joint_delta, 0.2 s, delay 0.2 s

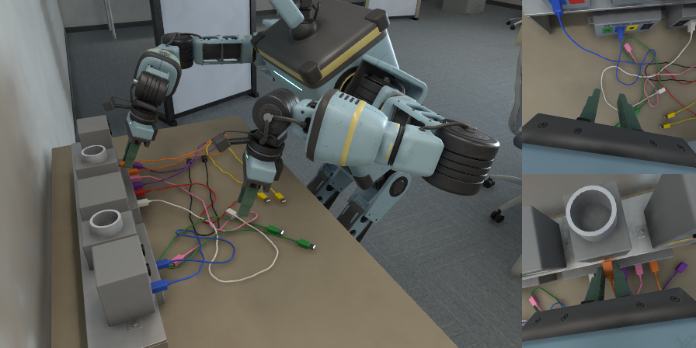R joints 124 14 -93 84 69 -80 73, 625 -29 137, 43 -1 -90, -1 -100 0, 16. L joints 148 79 -104 125 94 -82 26, 444 352 197, 28 -11 -95, -34 -94 0, 32. Torso joints 362. Base. Camera 677 968 680, -34 -78 -53, -92 40 0

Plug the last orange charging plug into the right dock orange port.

R494485503450498513468492 L498497499495500502498500 B500500500
